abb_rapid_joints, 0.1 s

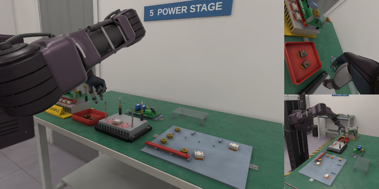R joints 112 -1 -110 105 66 -79 84, 459 107 111, 12 -31 -94, 93 36 0, 22, tips 13 15 105, 13 63 105, 5 36 62, -8 34 55, -18 33 50. Torso joints 564. Base. Camera -59 -476 324, 80 55 -24, 57 -82 2
MoveAbsJ [111.9,-1.2,-109.7,105.0,66.4,-79.1,83.7], vmax, fine, tool0;
g_MoveTo 22.4;
Set_thumb [12.6,15.0,104.6];
Set_index [12.7,63.5,105.1];
Set_middle [5.1,36.4,62.2];
Set_ring [-8.1,34.2,55.0];
Set_little [-18.0,32.8,49.7];
Set_torso [564.2];
Set_base [0.0,0.0,0.0];

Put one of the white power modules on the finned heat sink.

MoveAbsJ [121.0,4.8,-113.0,110.7,72.1,-72.0,83.1], vmax, fine, tool0;
g_MoveTo 22.2;
Set_thumb [12.6,15.1,104.6];
Set_index [12.7,63.4,105.1];
Set_middle [5.0,36.4,61.7];
Set_ring [-8.2,34.1,55.0];
Set_little [-17.8,32.8,49.8];
